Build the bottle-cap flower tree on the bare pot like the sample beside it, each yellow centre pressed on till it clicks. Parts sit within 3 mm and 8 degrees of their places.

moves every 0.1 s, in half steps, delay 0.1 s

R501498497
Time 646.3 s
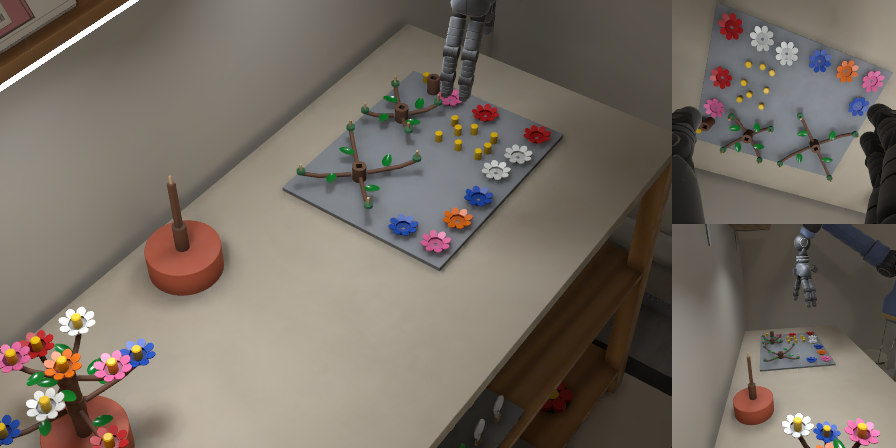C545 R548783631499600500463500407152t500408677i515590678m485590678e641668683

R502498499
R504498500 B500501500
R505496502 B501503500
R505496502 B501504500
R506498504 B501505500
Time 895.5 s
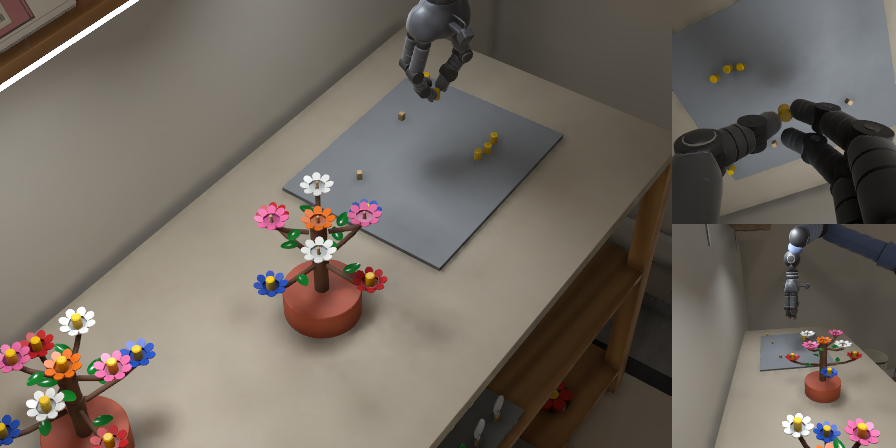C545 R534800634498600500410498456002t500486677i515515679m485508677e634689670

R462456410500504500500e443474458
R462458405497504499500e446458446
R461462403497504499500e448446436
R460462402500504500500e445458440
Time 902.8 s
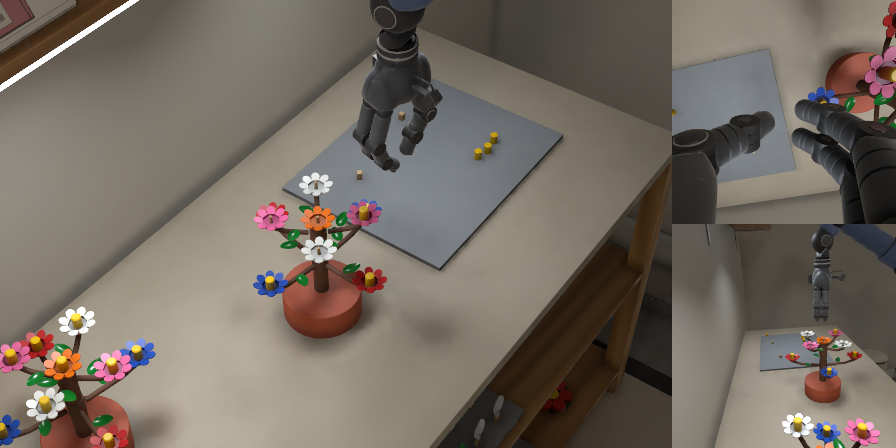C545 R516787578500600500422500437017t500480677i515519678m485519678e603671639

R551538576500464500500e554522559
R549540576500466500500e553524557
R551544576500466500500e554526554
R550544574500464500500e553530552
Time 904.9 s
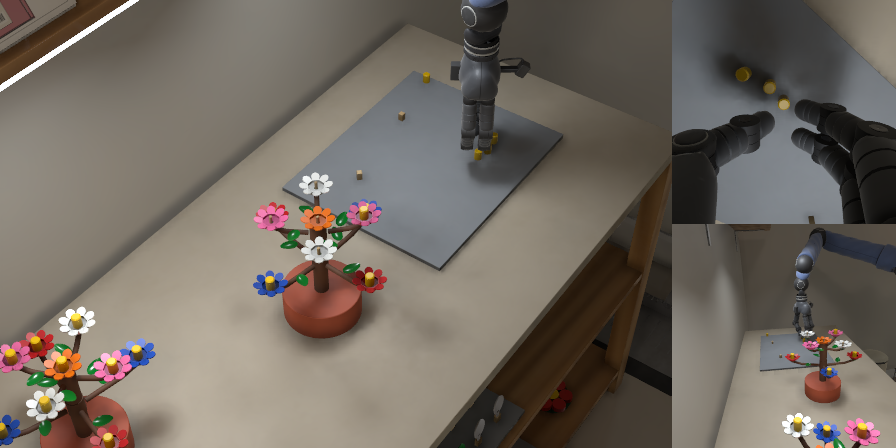C545 R553831636499600498493498400017t500479677i515519678m485519678e645705681

R502524499e499542512
R504526498e498538510
R502518499
R501508497
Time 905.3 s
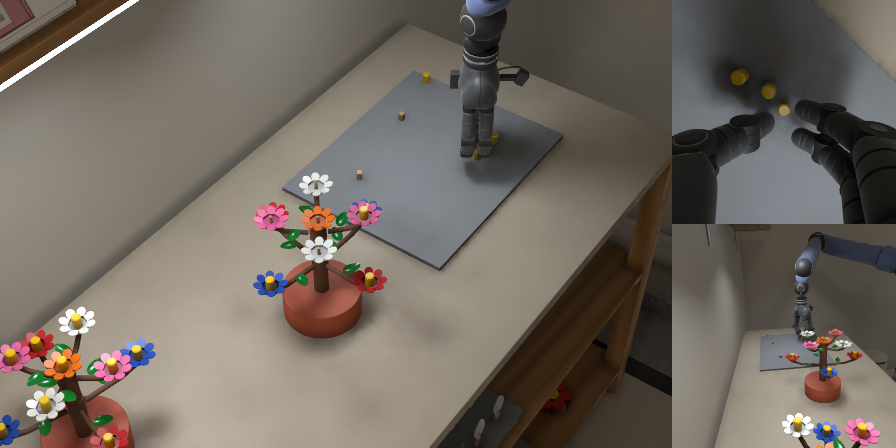C545 R553836636500600498493498400017t500479677i515519678m485519678e644711682

R501506497
R501504497
R501502497
hold
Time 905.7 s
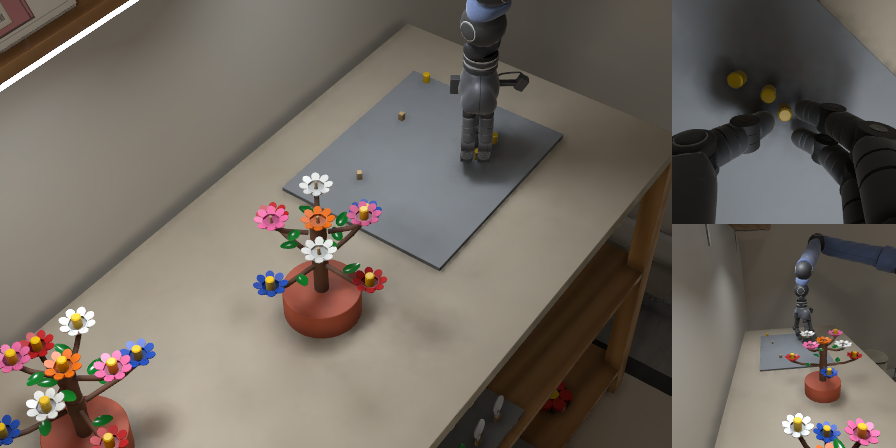C545 R553838636499600498493498400017t500479677i515519678m485519678e643712683

Rt500506500i500494500m500494500
hold
Rm500494500
Rt500506500i500494500m500494500
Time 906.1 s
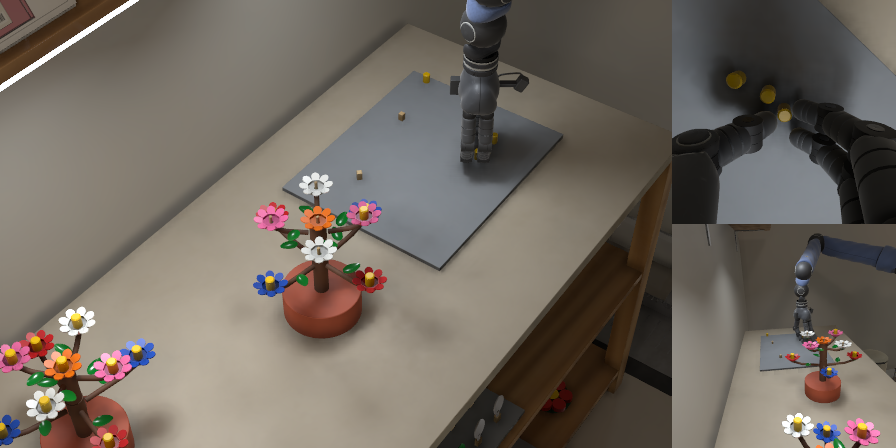C545 R553839636499600498493498400009t500483677i515516678m485515679e643713683

Rt500500499i500499500m500494500
Rt500502499i500498499m500497499
Rt500503498i500496498
hold
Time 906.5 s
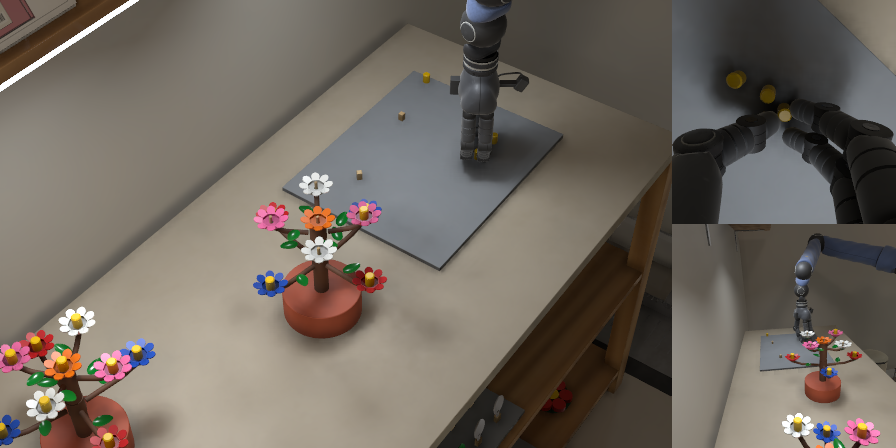C545 R553839636499600498493498400004t500485677i515515679m485509678e643713683

R501494497t500504499
R501488497
R501482497
R501476497
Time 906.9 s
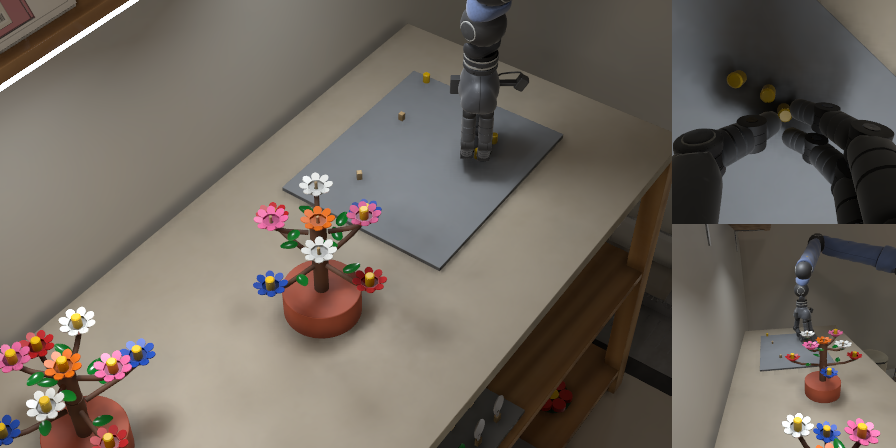C545 R553838636499600498493498400003t500486677i515515679m485509678e644712683

R501472497
R501472497
R501478497
R502488499
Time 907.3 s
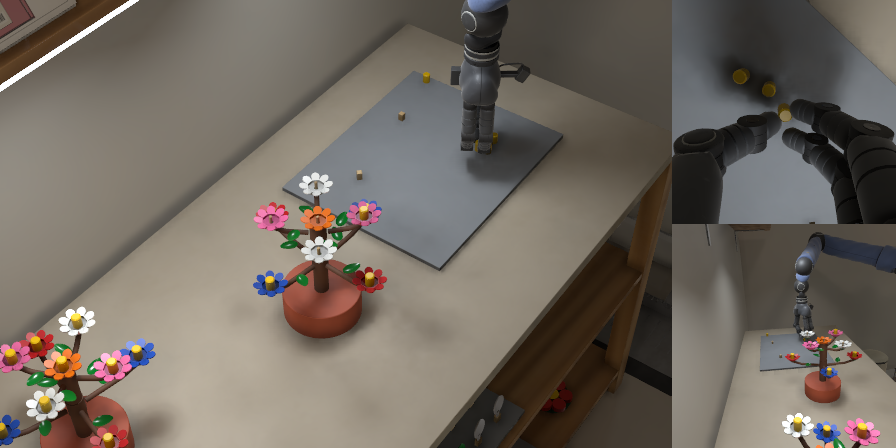C545 R553833636499600498493498400003t500486677i515515679m485509678e645710683

hold
hold
hold
hold
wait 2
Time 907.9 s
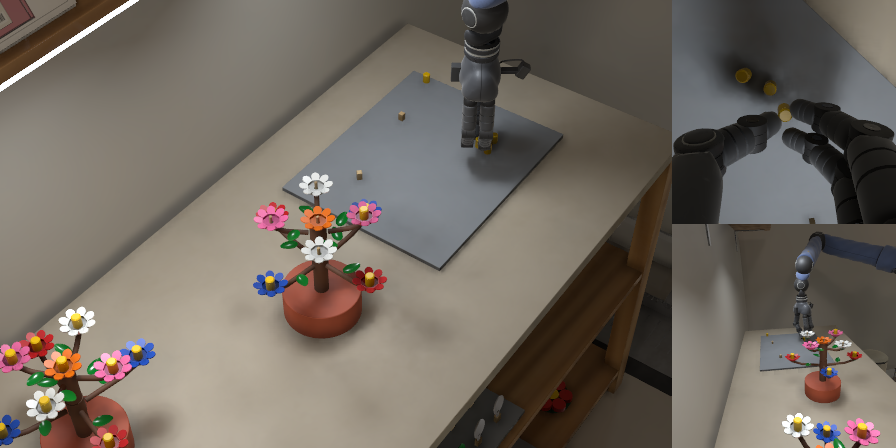C545 R553832636499600498493498400003t500486677i515515679m485509678e645710683

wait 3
R501492497t500501500i500498499
R501490497t500501500i500499500
R501492497t500498500i500502500m500502500
Rt500497500i500503500m500503500
Rt500496500i500504500m500505500
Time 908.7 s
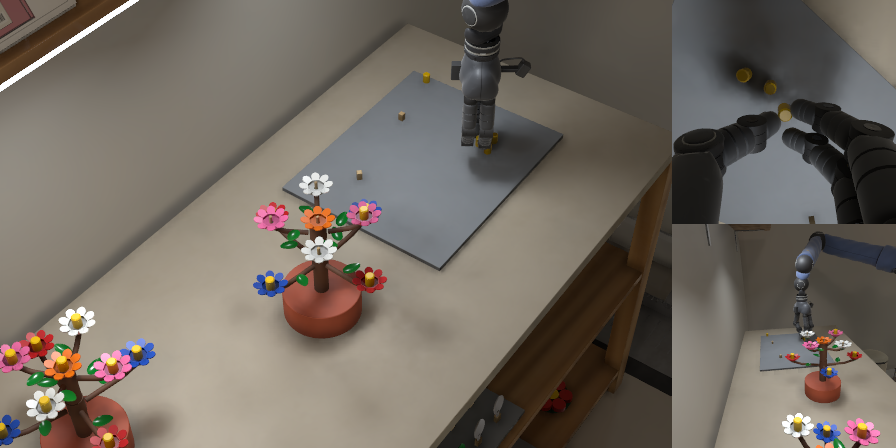C545 R553831636499600498493498400004t500485677i515516679m485509678e646710683

Rt500495499i500505499m500508500
Ri500502499
Rt500498500
Ri500499500
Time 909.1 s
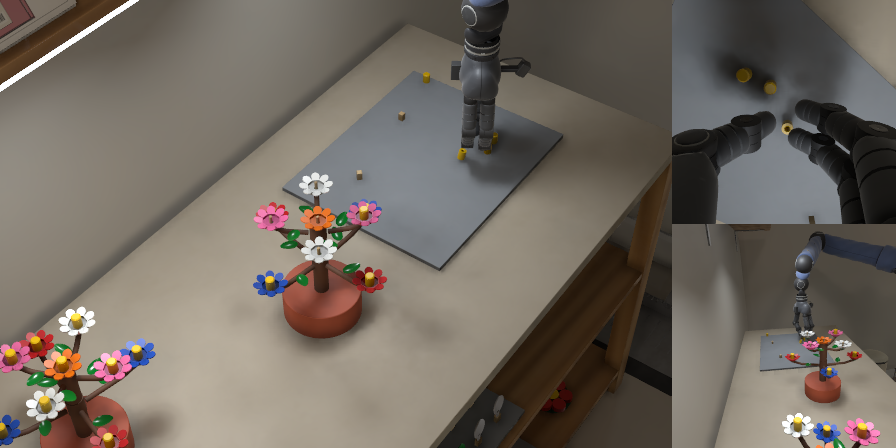C545 R553831636499600498493498400015t500480676i515520678m485516677e646710683

hold
hold
hold
R494494496
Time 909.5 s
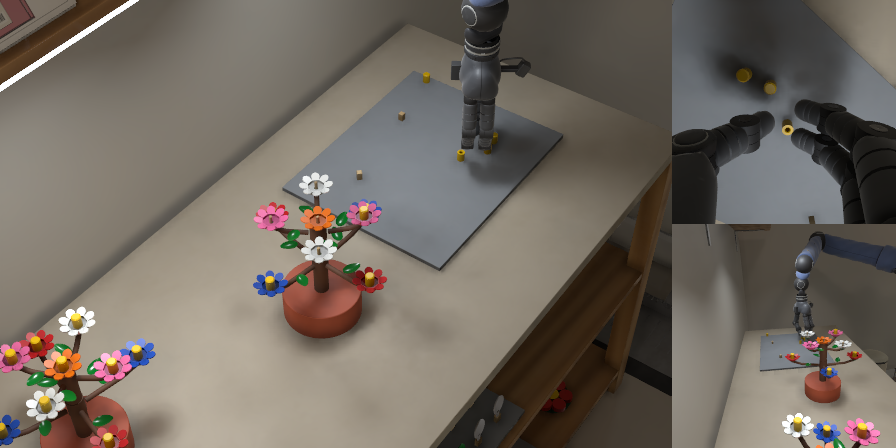C545 R553831636499600498493498400016t500480677i515519678m485518678e646710683

R484492494
R472494493e470492488
R463496493
R468498493
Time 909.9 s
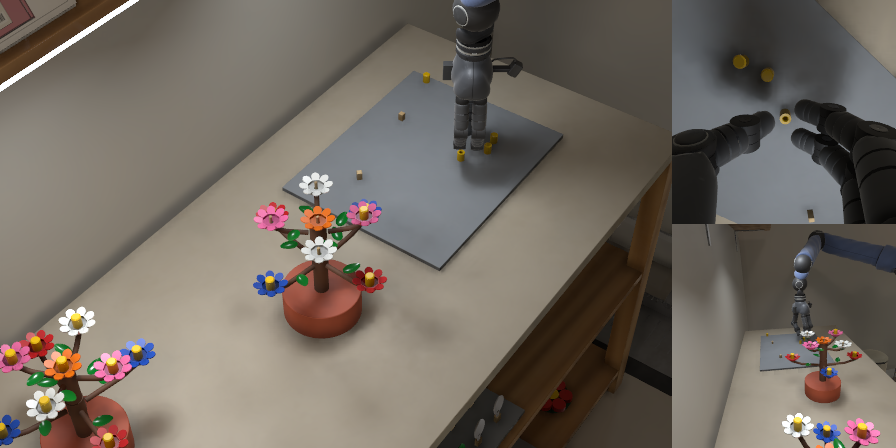C545 R549830635500600498493498400016t500480677i515519678m485518678e642708681

R480502496
R490500498500500500500
hold
hold
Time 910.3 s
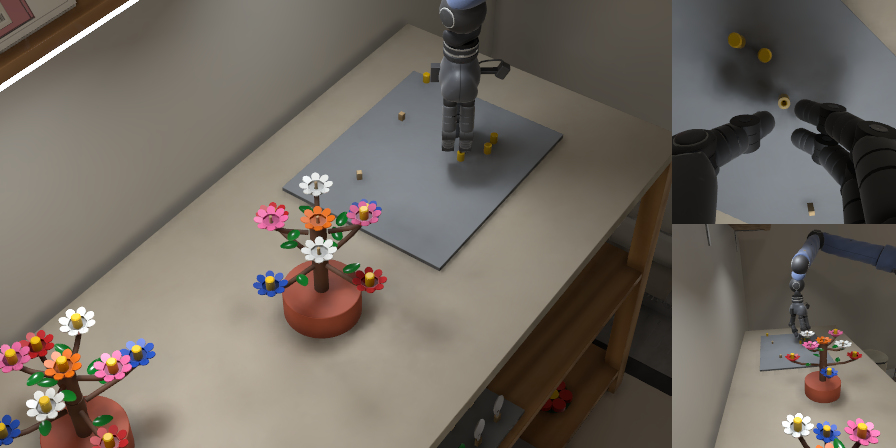C545 R545831635500600498493498400016t500480677i515519678m485518678e637708679

hold
R504506498500502500500t500499500i500501500m500502501
R504514498500506500500
R504520498500514500500
R502522499498518501500m500501500
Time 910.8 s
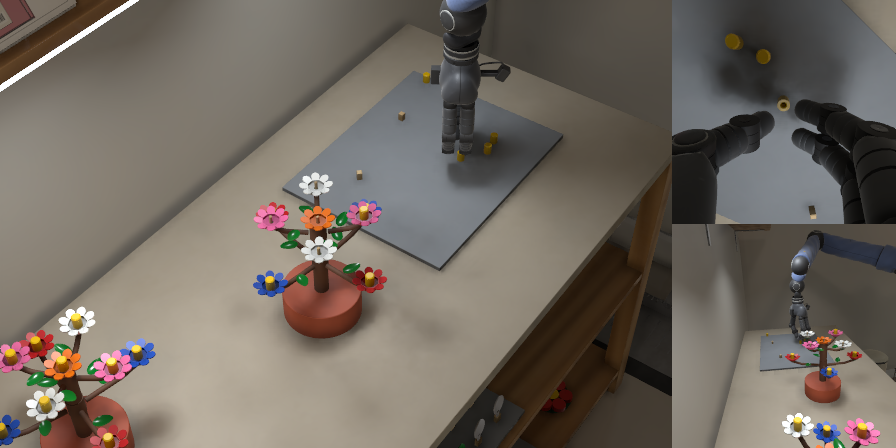C545 R545832635500600498491498400018t500479677i515520678m485519678e637709680

R504526498498512501500
R504524498
R504514498
hold
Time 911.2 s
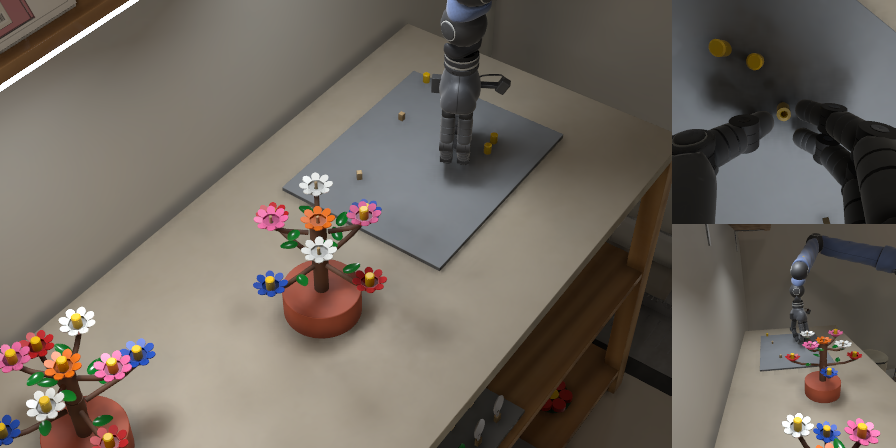C545 R545838635500600497482497402018t500479677i515520678m485520678e637713681

hold
hold
Rt500506500i500495500m500495500
hold
Rt500506500i500495500m500495500
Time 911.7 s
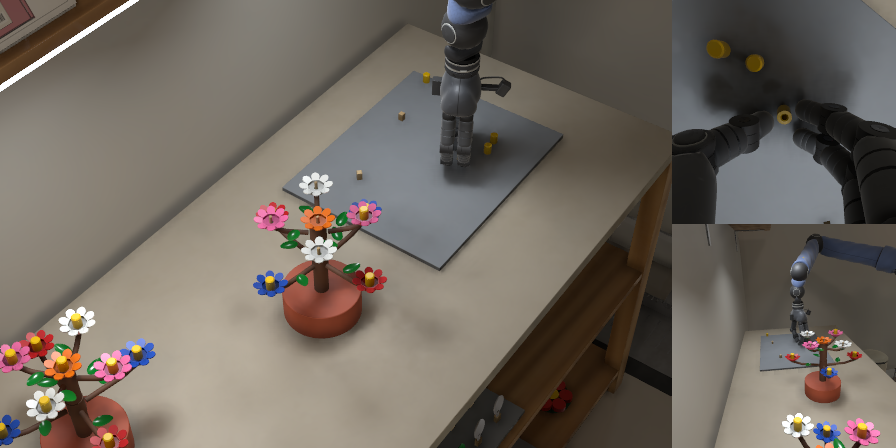C545 R546839635499600497482497402017t500479677i515520678m485520678e637714681

Rt500506500i500495500m500494500
Rt500506500i500494500m500494500
Rt500500499i500499500m500494500
Rt500499499i500500499m500494500
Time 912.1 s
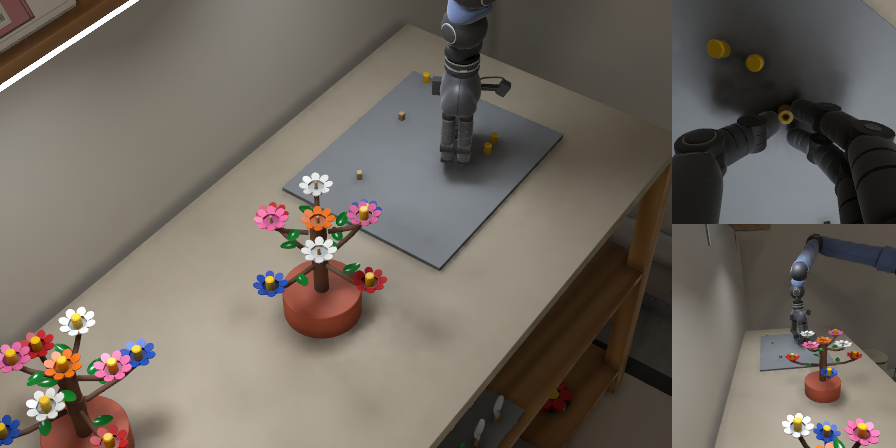C545 R546839635499600497482497402005t500486677i515515679m485513678e637714681

Rt500505498i500495498m500499499
Rm500500499
hold
R501494497
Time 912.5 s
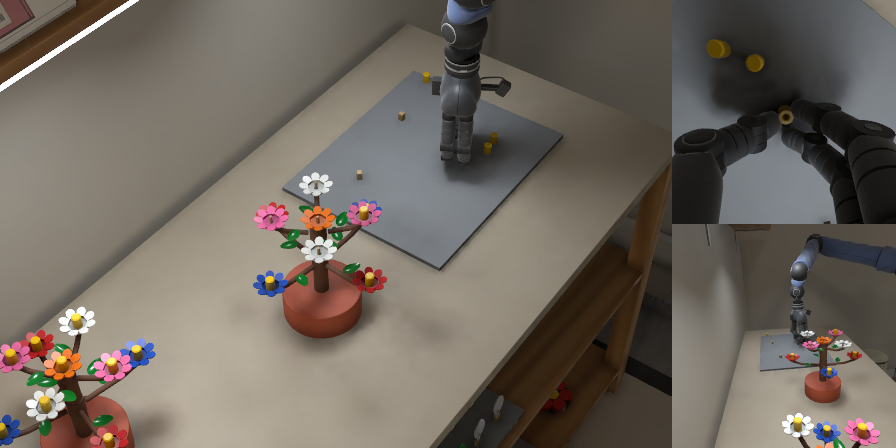C545 R546839635499600497482497402002t500487677i515516679m485509678e637714681

R499490498
R502490499499502507500e524502509
R504492498494502520500e567520526
R508494498492500530500e596534535
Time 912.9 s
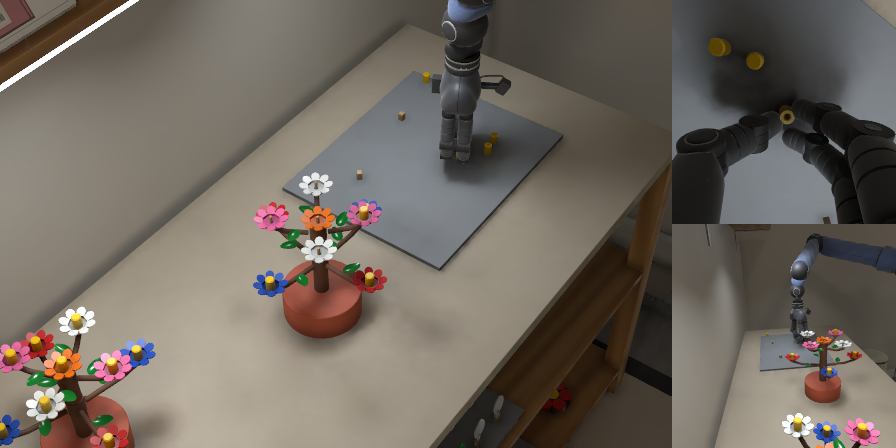C545 R545838635497600496481496402002t500487677i515516679m485509677e639713682

R509496500491500533500
R506496499489500534500
R506496499489500534500e618578531
R506496499491498533500
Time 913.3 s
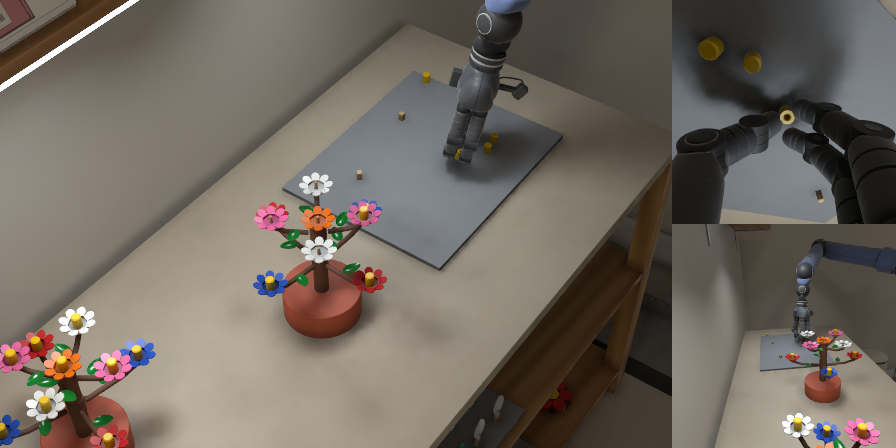C545 R546838635474596490483485402002t500487677i515516679m485510677e660721688

R509498500489500534500
R506496499489500534500
R506498499489500534500
R506500499490500536500
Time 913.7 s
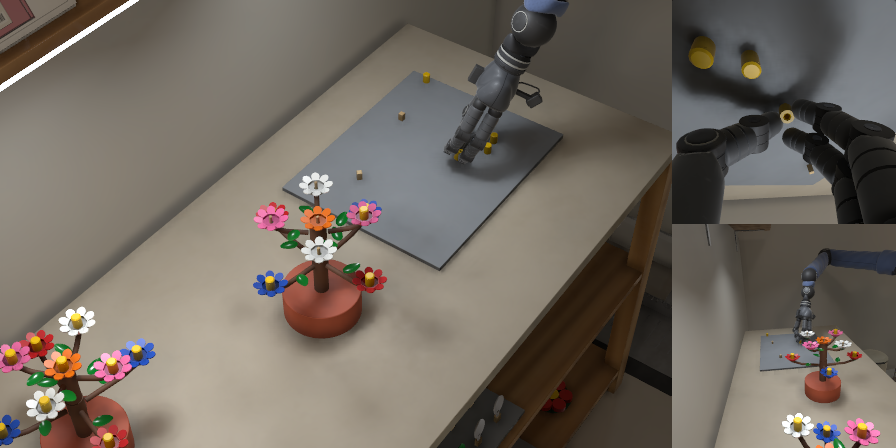C545 R547837635452586484488475404002t500487677i515516679m485510677e683735692

R508500498490500536500
R508500498489500534500
R506500499490498536500
R504502500491500528500
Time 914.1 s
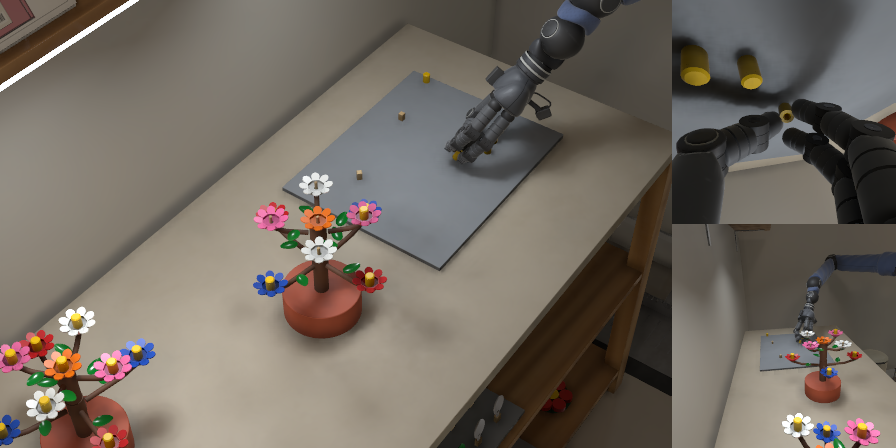C545 R547837635433571478495467406002t500487677i515516679m485510677e703745691

R504506500
R502506499t500501500i500497499
Rt500501500i500499500
Rt500498500i500502500m500502500
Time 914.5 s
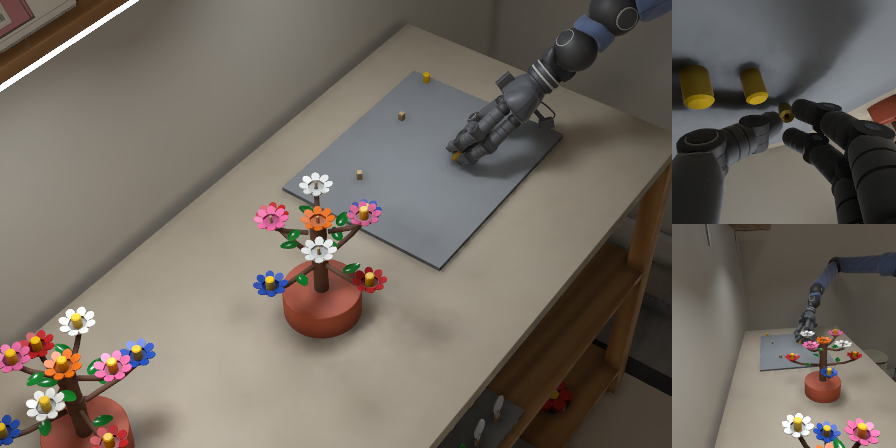C545 R548839636425561476499463407003t500487677i515516679m485510677e710749689

Rt500497500i500503500m500503500
Rt500496499i500504499m500505500
R501498497t500492499i500507499m500509500
Rt500492499i500504499m500509500
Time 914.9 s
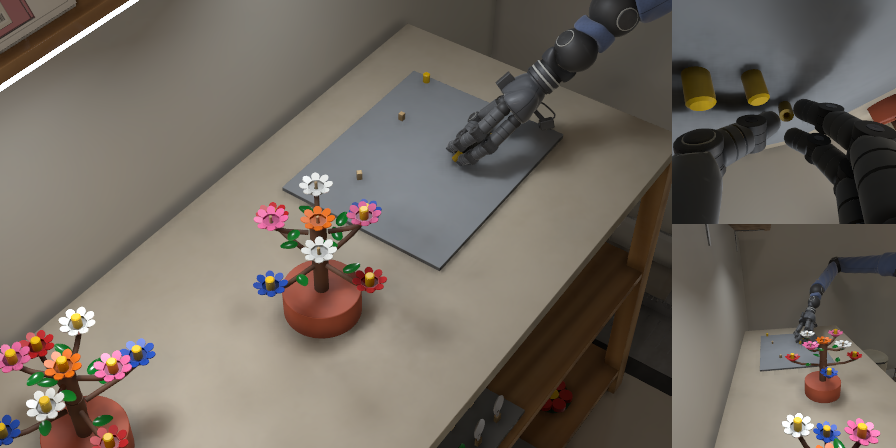C545 R548839636425561476500463407008t500484677i515519679m485512677e710749689

Rt500494500i500502500
Ri500499500m500504501
hold
R501492497
